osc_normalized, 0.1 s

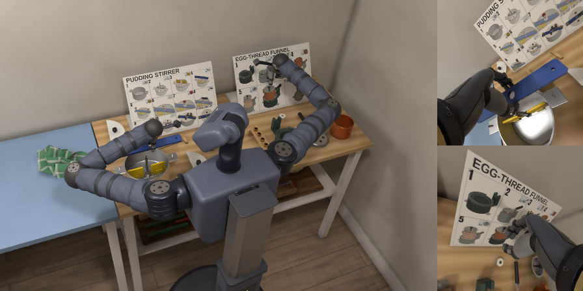R 601 -531 203, 0 0 -100, 87 -50 0, 17, tips 15 30 124, 24 62 125, 6 63 125, -10 40 66, -22 39 60. L 481 116 161, 1 1 -100, -100 5 -1, 36, tips 15 -21 125, 24 -72 126, 6 -72 126, -10 -43 56, -22 -42 51. Base. Camera -761 517 1520, 60 -35 -72, -45 -89 6

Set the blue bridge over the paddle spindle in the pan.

[0.000, 0.000, 0.000, 0.000, 0.000, 0.000, 0.63, 0.000, 0.000, 0.000, 0.000, 0.000, 0.000, 0.000, 0.000, 0.000, 0.000, 0.000, 0.000, 0.000, 0.000, 0.000, -0.048, 0.060, -0.052, -0.005, -0.002, -0.011, 0.56, 0.000, 0.000, 0.000, 0.000, 0.000, 0.000, 0.000, 0.000, 0.000, 0.000, 0.000, 0.000, 0.000, 0.000, 0.000, 0.000, 0.000, 0.000]
